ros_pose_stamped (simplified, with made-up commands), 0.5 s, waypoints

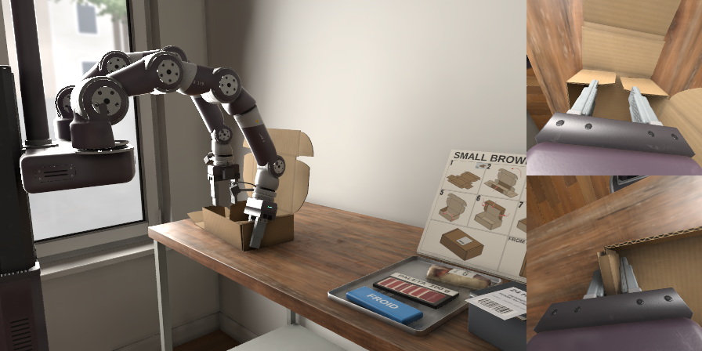R 436 -165 22, -35 -7 -93, 0 100 -7, 22. L 478 98 88, 0 0 -100, 100 -1 0, 56. Base. Camera -128 -1233 411, 49 86 -16, 87 -50 -3
right_pose: {position: {x: 0.4360, y: -0.1652, z: 0.0215}, orientation: {x: -0.005, y: -0.983, z: 0.037, w: 0.178}}
right_gripper: {position: 0.0220}
left_pose: {position: {x: 0.4776, y: 0.0978, z: 0.0883}, orientation: {x: -0.710, y: -0.704, z: 0.000, w: 0.001}}
left_gripper: {position: 0.0563}
base: {forward: 0.0000, left: 0.0000, turn_left: 0.000}

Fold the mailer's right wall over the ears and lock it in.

right_pose: {position: {x: 0.4305, y: -0.1638, z: 0.0111}, orientation: {x: 0.002, y: -0.976, z: 0.012, w: 0.220}}
right_gripper: {position: 0.0000}
left_pose: {position: {x: 0.4766, y: 0.0979, z: 0.0795}, orientation: {x: -0.710, y: -0.704, z: 0.001, w: 0.002}}
left_gripper: {position: 0.0582}
base: {forward: -0.0001, left: 0.0000, turn_left: 0.000}
